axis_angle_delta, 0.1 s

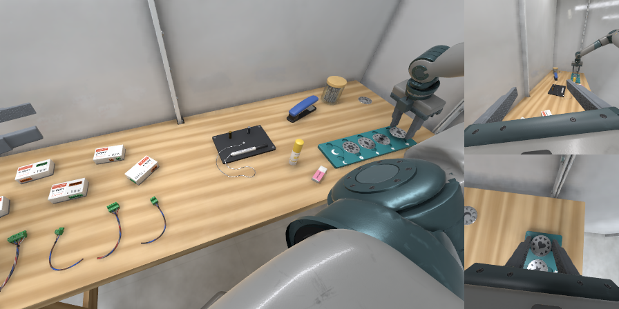R 151 -859 35, -14 -32 -94, -92 38 0, 54. L 621 44 258, 1 -99 -11, -99 -3 16, 128. Base. Camera 113 -53 527, 50 -43 -75, -65 -76 0

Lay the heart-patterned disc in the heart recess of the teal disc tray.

right position: 0.1 0.1 -0.7; gripper: 3.0
left position: 0.0 0.0 0.0; rotation: -0.71 -0.70 -0.04 0.1
base: 0.0 0.0 0.0
